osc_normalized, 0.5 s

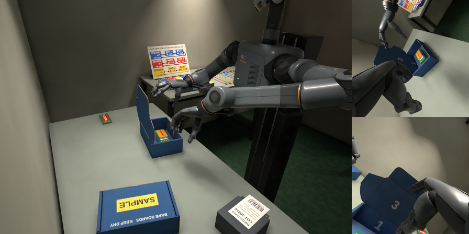R 520 -53 235, 58 8 -81, 80 12 59, 96, tips 17 -13 121, 29 106 123, 6 107 125, -18 107 121. L 489 202 194, 40 12 -91, -30 95 0, 66, tips 17 -6 124, 27 -88 125, 6 -88 125, -16 -88 121. Base. Camera 702 890 644, -22 -86 -46, -97 23 3

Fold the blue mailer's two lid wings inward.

[0.305, 0.127, 0.201, 0.102, -0.789, 0.002, -1.00, 0.000, 0.000, 0.000, 0.000, 0.000, 0.000, 0.000, 0.000, 0.000, 0.000, 0.000, 0.000, 0.000, 0.000, 0.000, 0.000, 0.000, 0.000, -0.36, 0.000, 0.000, 0.000, 0.000, 0.000, 0.000, 0.000, 0.000, 0.000, 0.000, 0.000, 0.000, 0.000, 0.000, 0.000]
